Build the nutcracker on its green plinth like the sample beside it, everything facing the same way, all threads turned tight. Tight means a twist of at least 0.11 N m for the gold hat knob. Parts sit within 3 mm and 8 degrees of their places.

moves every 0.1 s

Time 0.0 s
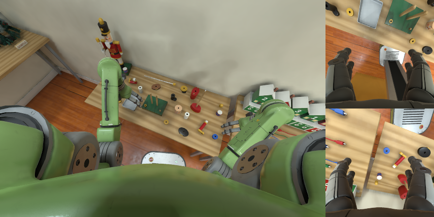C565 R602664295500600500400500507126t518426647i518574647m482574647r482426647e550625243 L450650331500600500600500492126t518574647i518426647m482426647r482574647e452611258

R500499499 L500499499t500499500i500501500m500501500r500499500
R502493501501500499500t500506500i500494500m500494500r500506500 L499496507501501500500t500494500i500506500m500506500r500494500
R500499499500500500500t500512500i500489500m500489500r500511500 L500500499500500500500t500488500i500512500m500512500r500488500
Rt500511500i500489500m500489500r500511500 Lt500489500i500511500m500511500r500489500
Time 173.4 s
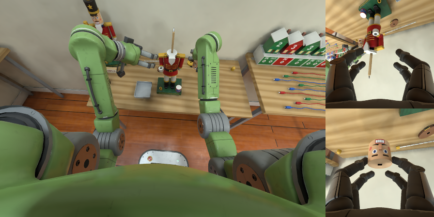C565 R553629393515579560403500524048t518468647i518533647m482521644r482479644e548613285 L482595358548565559420503560073t518544647i518455647m482456647r482544646e452612269

L500499498501500500500
hold
hold
R500491499 L494501501500499500500
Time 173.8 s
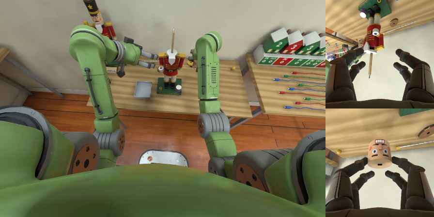C565 R553629393515579560403500524048t518468647i518533647m482521644r482479644e548613285 L481595358548564560420503560073t518544647i518455647m482456647r482544646e452612269

R499479499 L484503504500497501500
R496463500 L471505508499495501500e494503506
R492450501 L459508511499492501500
R487440503500499500500 L453509513500490502500
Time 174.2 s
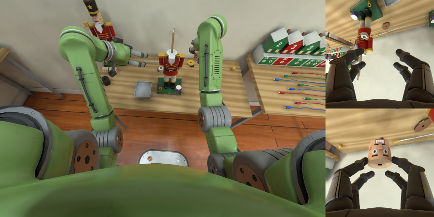C565 R551616393515579560403500524048t518468647i518533647m482521644r482479644e547606290 L470597361543565562416503555073t518544647i518455647m482456647r482544646e449613270

R483436503500498500500 L453509513500490502500
R481435502500497500500 L460507511500492502500
R481434502499496500500 L470506508500494502500
R477436499499495501500 L483502504
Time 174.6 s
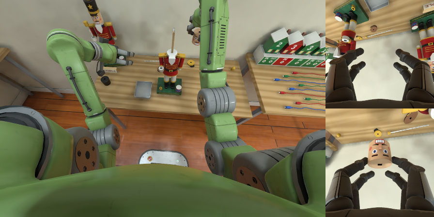C565 R542586395512579560402500519048t518468647i518533647m482521644r482479644e543589298 L453601366534566567411500545073t518544647i518455647m482456647r482544646e446614272

R472439495500495501500
R464447487500494501500 L499499499500499500500
R457453480501493500500
R453464476501492500500
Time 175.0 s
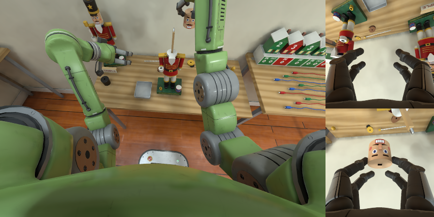C565 R529567390507579561401499512048t518468647i518533647m482521644r482479644e537573300 L452601367533567567410500544073t518544647i518455647m482456647r482544646e446614272

R453473475500493500500
R462487479500494501500
R476502485500496501500
R489509492
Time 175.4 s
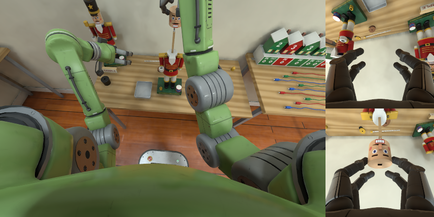C565 R512561382501579562400499503048t518468647i518533647m482521644r482479644e531569296 L452601367533567567410500544073t518544647i518455647m482456647r482544646e446614272

R497506497
hold
hold
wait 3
R502499498
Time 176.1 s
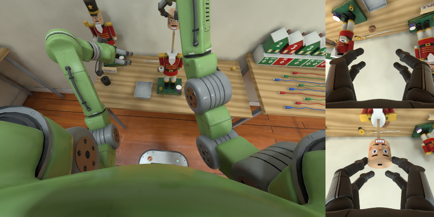C565 R511562381501579562400499503048t518468647i518533647m482521644r482479644e530570295 L452601367533567567410500544073t518544647i518455647m482456647r482544646e446614272

hold
hold
hold
R501501499500499500500 Le501496496
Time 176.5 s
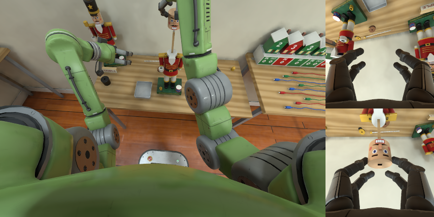C565 R512562381501579562400499503048t518468647i518533647m482521644r482479644e530570295 L452601367533567567410500544073t518544647i518455647m482456647r482544646e446614272

R501504500
R501506499
R501507498
R501506499 L501499499
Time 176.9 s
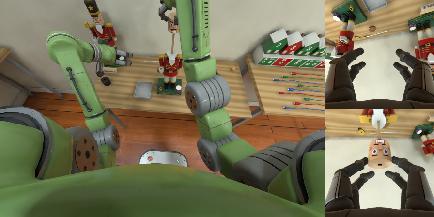C565 R512566381501579562400499502048t518468647i518533647m482521644r482479644e530573295 L452603367533567567410500544073t518544647i518455647m482456647r482544646e446614271

R501507499
R501506499
R501505498
R501505498
